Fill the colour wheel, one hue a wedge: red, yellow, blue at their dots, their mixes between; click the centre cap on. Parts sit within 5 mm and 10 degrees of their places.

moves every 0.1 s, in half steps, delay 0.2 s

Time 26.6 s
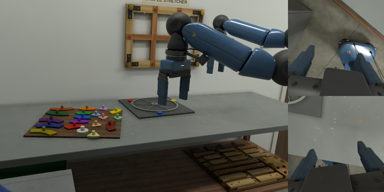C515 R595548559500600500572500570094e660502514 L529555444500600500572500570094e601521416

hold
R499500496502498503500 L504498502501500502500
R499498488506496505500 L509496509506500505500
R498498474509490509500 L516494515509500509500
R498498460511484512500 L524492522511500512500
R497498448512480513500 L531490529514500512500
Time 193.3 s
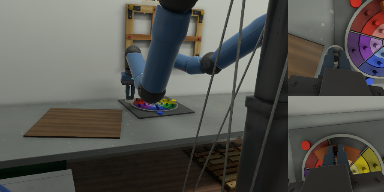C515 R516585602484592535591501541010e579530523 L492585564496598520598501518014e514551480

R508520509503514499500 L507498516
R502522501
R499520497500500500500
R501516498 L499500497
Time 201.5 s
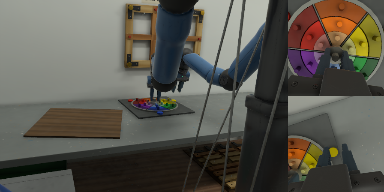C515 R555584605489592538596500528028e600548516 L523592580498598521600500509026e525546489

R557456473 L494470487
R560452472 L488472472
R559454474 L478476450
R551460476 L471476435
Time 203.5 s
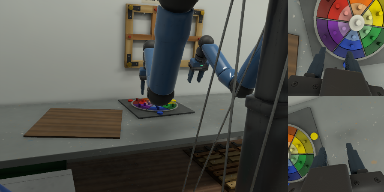C515 R577567595489592538596500528046e610554510 L513578558498598521600500509046e522555474

done
